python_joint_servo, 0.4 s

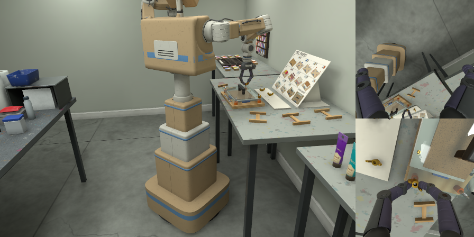R joints 95 23 -116 89 -66 5 3, 412 -222 899, -1 0 -100, -89 45 1, 12, tips 0 -13 145, 0 15 146. L joints 142 44 -140 90 -80 34 -46, 391 429 1130, 0 0 -100, 98 18 0, 126, tips 0 101 127, 0 -103 129. Torso joints 562. Base. Camera -1158 -1090 1412, 65 65 -40, 68 -73 -6
right.servo_j([1.658, 0.405, -2.025, 1.557, -1.150, 0.083, 0.054])
right.gripper.move(0.012)
right.move_thumb(0.000, -0.013, 0.145)
right.move_index(0.000, 0.015, 0.146)
left.servo_j([2.479, 0.764, -2.445, 1.579, -1.404, 0.598, -0.800])
left.gripper.move(0.126)
left.move_thumb(0.000, 0.101, 0.127)
left.move_index(0.000, -0.103, 0.129)
torso.move(0.562)
base.move(0.000, 0.000, 0.000)

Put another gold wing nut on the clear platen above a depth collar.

right.servo_j([1.646, 0.400, -2.032, 1.542, -1.138, 0.079, 0.045])
right.gripper.move(0.000)
right.move_thumb(0.000, -0.003, 0.141)
right.move_index(0.000, 0.000, 0.140)
left.servo_j([2.477, 0.764, -2.445, 1.578, -1.403, 0.597, -0.800])
left.move_thumb(0.000, 0.102, 0.126)
